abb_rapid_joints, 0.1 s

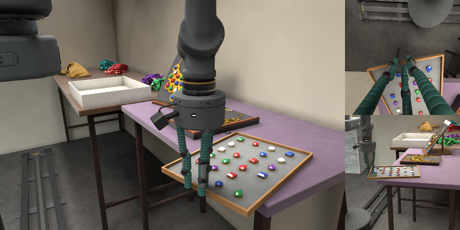R joints 77 -56 60 121 2 -1 -67, 370 -259 22, -1 0 -100, -70 71 1, 28. Torso joints 840. Camera 98 -652 325, 46 84 -30, 87 -49 -3
MoveAbsJ [77.3,-56.2,60.0,121.0,2.0,-0.6,-67.2], vmax, fine, tool0;
g_MoveTo 28.2;
Set_torso [840.2];

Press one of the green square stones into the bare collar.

MoveAbsJ [76.7,-55.9,58.8,121.6,1.8,0.1,-67.1], vmax, fine, tool0;
